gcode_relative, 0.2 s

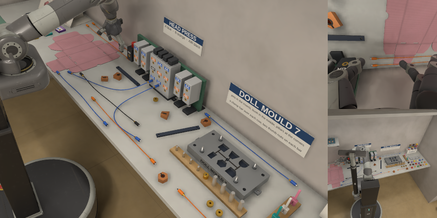R 644 342 133, 18 20 -96, -16 97 17, 96, tips 0 -61 176, 30 125 157, 0 59 178, -30 124 157. Base. Camera -28 -1224 1107, 42 62 -66, 86 -51 6

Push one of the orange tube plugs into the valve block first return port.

G91 G1 X28.1 Y37.1 Z-7.4 A0.4 B0.1 C0.3 S96.3
